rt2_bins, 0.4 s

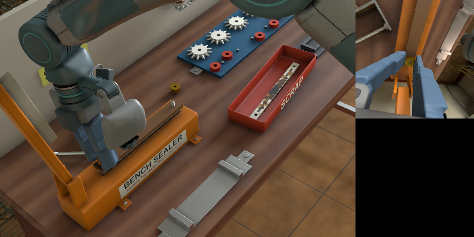R 488 384 93, -18 -9 -98, -89 -40 20, 22. Base. Camera -109 459 740, 68 -24 -69, -41 -91 -8

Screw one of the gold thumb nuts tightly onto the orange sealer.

0 127 130 128 129 128 94 224 128 128 128
